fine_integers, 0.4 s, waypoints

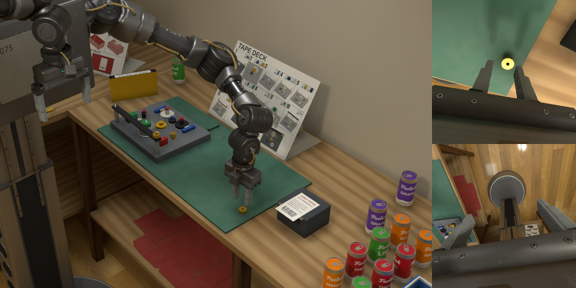R 317 -30 534, 0 0 -100, 0 -100 0, 110. L 456 445 61, -1 0 -100, 100 4 -1, 37. Base. Camera 1506 -687 1335, -59 57 -57, 70 72 0
31655,-2988,53410,-31416,14,1,11000,45607,44461,6088,-21730,-22623,174,3727,0,0,0

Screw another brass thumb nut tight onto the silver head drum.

31557,-2969,53430,-31413,9,7,11000,46460,44480,4665,-21142,-23187,29,3727,-1,24,2
